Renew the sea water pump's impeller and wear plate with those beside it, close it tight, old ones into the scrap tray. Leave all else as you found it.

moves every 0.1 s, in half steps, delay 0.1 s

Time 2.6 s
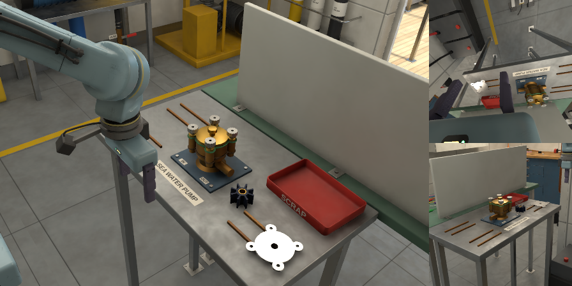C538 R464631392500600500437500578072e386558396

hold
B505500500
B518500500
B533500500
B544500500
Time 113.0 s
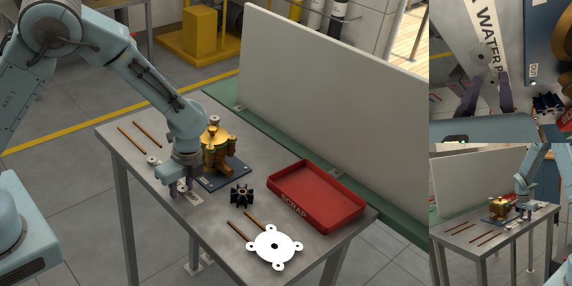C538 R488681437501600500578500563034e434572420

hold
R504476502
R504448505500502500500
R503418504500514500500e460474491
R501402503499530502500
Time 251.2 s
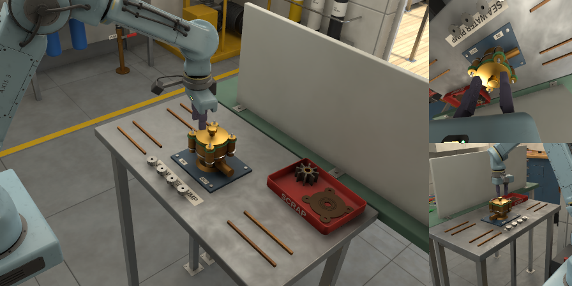C538 R488649465500600500479500598034e420566433

R424502495499590502500
R422504494499592502500
R435524496500588500500
R452554498500584500500
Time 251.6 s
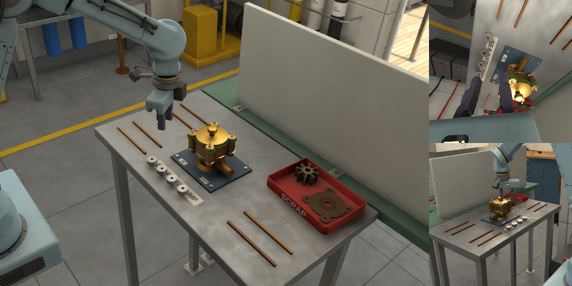C538 R472652464501600500545500589034e408561432

R470580498499572502500e512508517
R487594498499552502500
R498588499500530500500
R500564500500512500500
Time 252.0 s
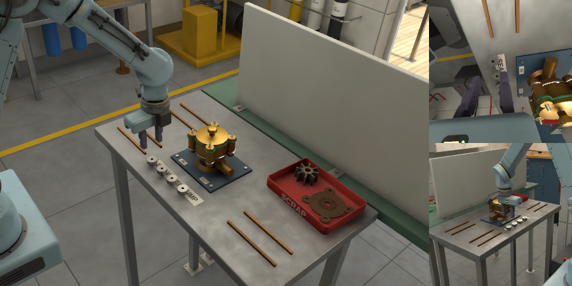C538 R468671464500600500577500564034e413564438

R498536499
hold
R500502500
hold
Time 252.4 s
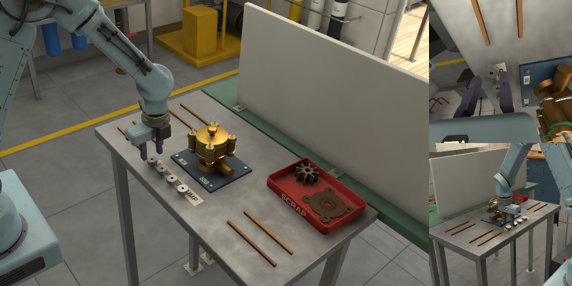C538 R468675463500600500578500563034e416566440

hold
hold
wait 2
R500514500
R500526500500500500496
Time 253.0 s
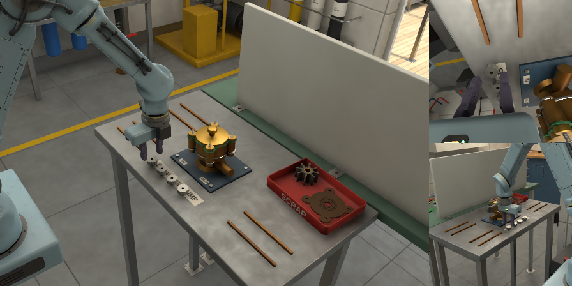C538 R468676463500600500578500563034e417566440

R496528498
R494522495
R496512495
hold
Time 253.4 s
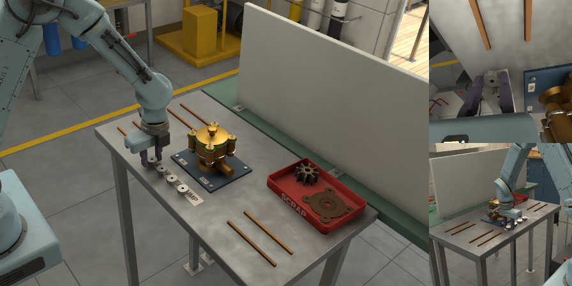C538 R467681463500600500578500563030e419568442

hold
R500500500500500500488
hold
hold
hold
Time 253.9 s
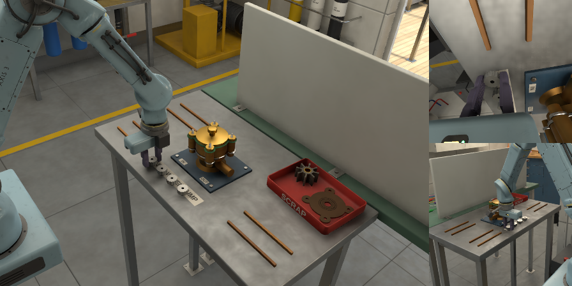C538 R467681463500600500578500563025e419568442

hold
hold
R500500500500500500490
hold
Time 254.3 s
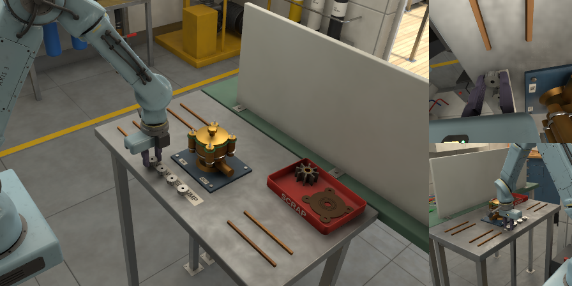C538 R467681463500600500578500563025e419568442

hold
hold
hold
R500478500
R500450500500498500500
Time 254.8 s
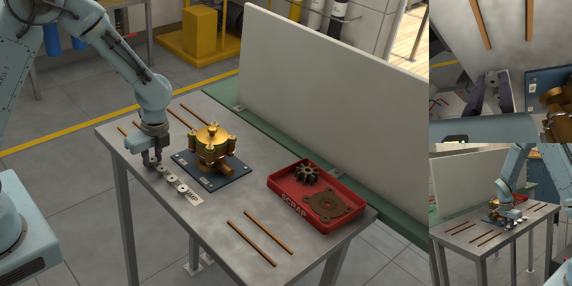C538 R467681463500600500578500563024e418567441

R500422500500490500500
R502406501500476500500
R500404500500448500500
R500408500500424500500
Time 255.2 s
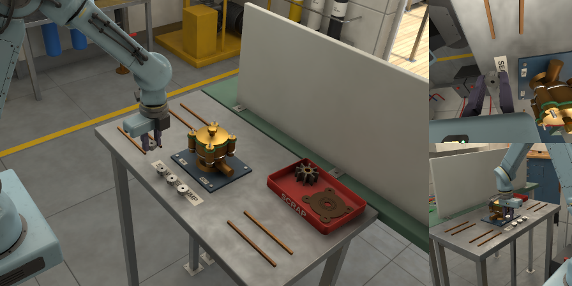C538 R467663463500600500568500573024e408561433

R507426499500410500500
R513450500500406500500
R518472500500406500500
R521488499500406500500
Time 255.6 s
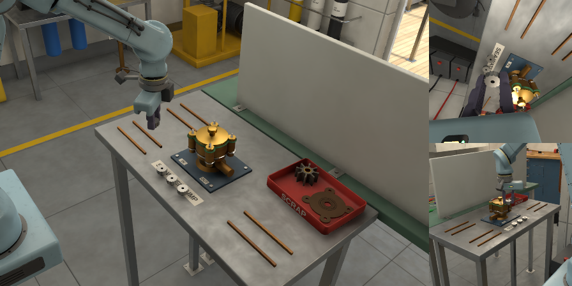C538 R469649463500600500506500600024e406559428

R523498498500404500500
R525502499500402500500
R523502498500402500500
R524500497501404498500
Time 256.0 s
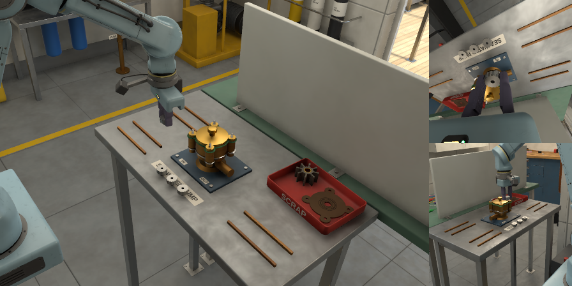C538 R474648462500600500437500578024e411561427

R524500497501402498500
R523500498500402500500
R525500499500402500500
R526500497500402500500
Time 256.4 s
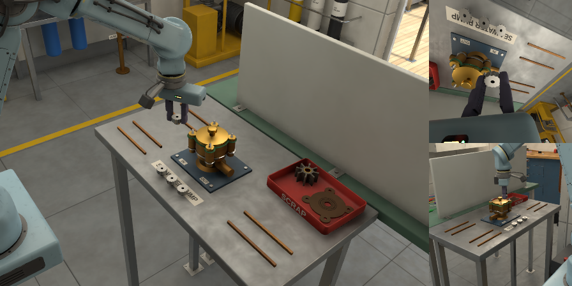C538 R480648462500600500400500504024e416563425

R524500497500402500500
R523498498501402498500
R523500498500402500500
R526502497500400500500
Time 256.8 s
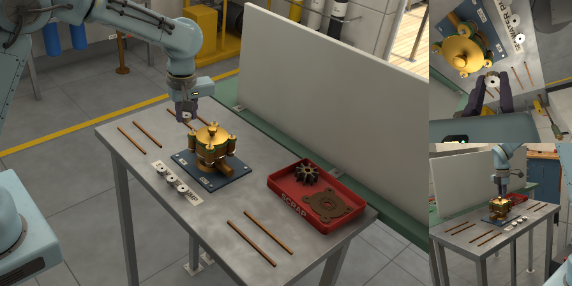C538 R485648461500600500418500442024e422565423

R524506497500404500500
R517518497500430500500
R509532500500464500500
R503526499500486500500
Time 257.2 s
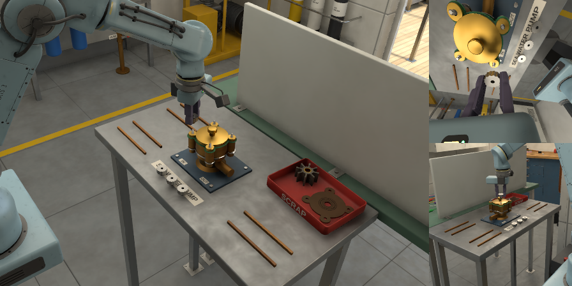C538 R489652461500600499467499406024e427568420

hold
hold
hold
hold
hold
